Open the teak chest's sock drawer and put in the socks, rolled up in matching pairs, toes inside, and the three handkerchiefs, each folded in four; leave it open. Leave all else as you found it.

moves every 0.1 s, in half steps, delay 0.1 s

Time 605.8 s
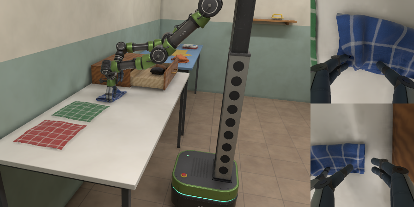C522 R436643710500600500532500595042t500470646i512529647m488529647e527569727 L431659664500600500523500597067t500543646i512460647m488459646e509577632

L501498494
L502498493
L502494493m500499501
L502486493m500500501
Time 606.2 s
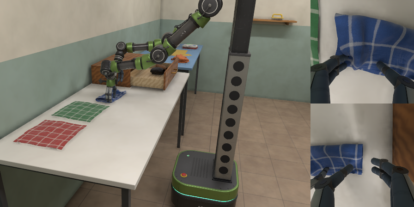C522 R436643710500600500532500595042t500470646i512529647m488529647e527569727 L431659663500600500523500597068t500543646i512459647m488456646e509576631

L503470495m500501501
L501452494t500498500i500502500m500501500
L499434488m500504500
L497422480t500496500i500504500m500504499
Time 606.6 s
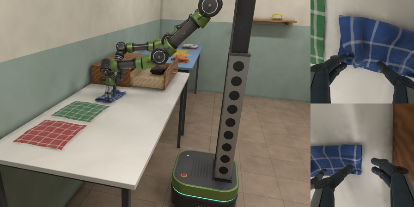C522 R436643710500600500532500595042t500470646i512529647m488529647e527569727 L431655662500600500523500597068t500542646i512459646m488456647e510578630

L498416474t500496500m500505500
L497418472i500503500m500505500
L498440476t500497500i500503500m500503500
L499466486t500499500i500501500m500501500
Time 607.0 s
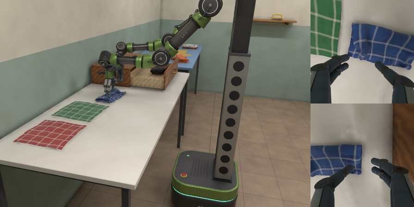C522 R436643710500600500532500595042t500470646i512529647m488529647e527569727 L430642658499600500523500597060t500538646i512462647m488461647e512580629

L501486496m500501500
hold
hold
hold
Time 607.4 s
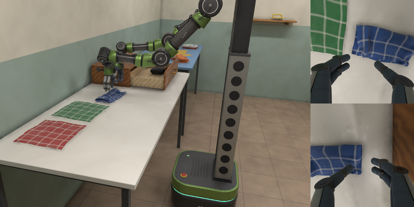C522 R436643710500600500532500595042t500470646i512529647m488529647e527569727 L429638656500600500523500597057t500537646i512464647m488463647e512580628

hold
hold
L502500501
hold
hold
L502498501
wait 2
B501502500
B506511500
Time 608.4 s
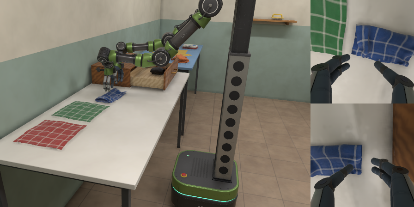C522 R436643710500600500532500595042t500470646i512529647m488529647e527569727 L429638657500600500523500597057t500537646i512464647m488463647e512580628

B514524500
R499500496500500500500 B521536500
B523540500
B521536501
